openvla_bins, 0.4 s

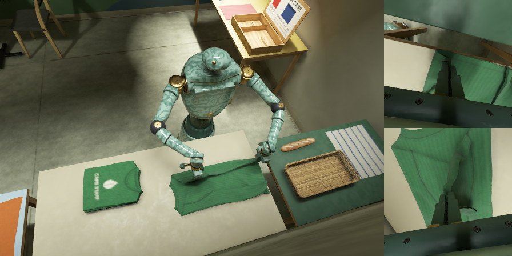R 22 313 1394, -3 68 73, -28 -71 65, 3. L 478 228 1576, -7 51 86, 26 84 -48, 2. Base. Camera 2293, 8 -51 -86

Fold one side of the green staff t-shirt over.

132 157 132 114 130 126 3 129 138 129 128 128 128 0 128 128 128
